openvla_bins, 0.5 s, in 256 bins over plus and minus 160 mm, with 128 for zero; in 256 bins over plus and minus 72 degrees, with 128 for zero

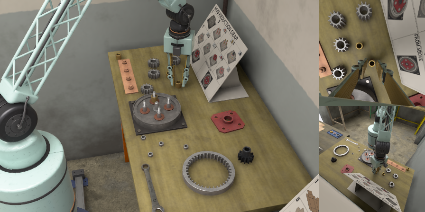R 86 -117 1823, 1 76 65, 97 14 -18, 37. Camera 1938, -1 -76 -65

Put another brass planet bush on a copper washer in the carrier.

128 131 131 128 128 128 33
